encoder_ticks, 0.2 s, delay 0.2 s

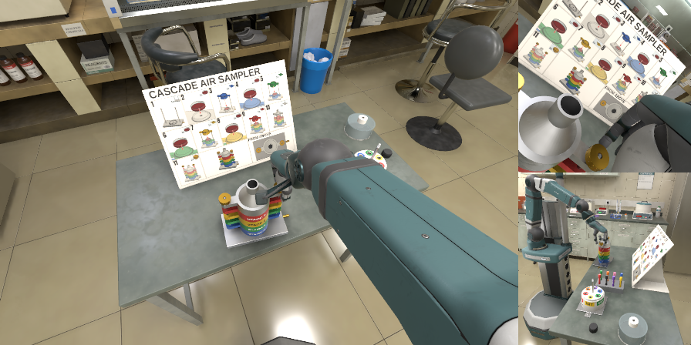R joints -82 5 110 28 0, 118 517 972, 0 0 -100, 14 99 0, 23, tips 14 20 124, 15 73 125, 7 44 74. Torso joints 477. Base. Head 70 52. Camera -34 244 1422, 21 58 -79, 94 -34 0
1115,2109,3294,2367,2044,23,14,20,124,15,73,125,7,44,74,477,0,0,2048,2844,2640

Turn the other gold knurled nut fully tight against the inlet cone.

1103,2090,3235,2445,2045,25,15,19,125,15,75,125,7,44,75,477,0,0,2048,2844,2640
